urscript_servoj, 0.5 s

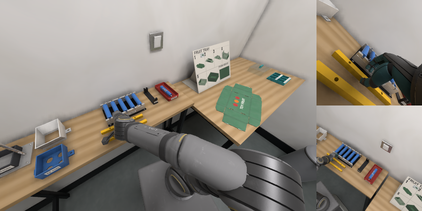R joints -20 -24 23 137 -45 26 69, 367 208 31, 27 5 -96, 95 16 28, 28, tips 13 19 104, 18 60 105, 3 60 105. Torso joints 357. Camera 14 131 479, 64 -24 -73, -35 -94 0
servoj([-0.3459, -0.4144, 0.3944, 2.3858, -0.7787, 0.4557, 1.1958])
rq_move(166)
set_thumb([0.013, 0.019, 0.104])
set_index([0.018, 0.060, 0.105])
set_middle([0.003, 0.060, 0.105])
set_torso([0.357])

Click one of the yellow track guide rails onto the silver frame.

servoj([-0.2949, -0.4001, 0.4491, 2.4172, -0.8394, 0.4149, 1.2791])
rq_move(170)
set_thumb([0.013, 0.020, 0.104])
set_index([0.018, 0.058, 0.105])
set_middle([0.003, 0.058, 0.105])
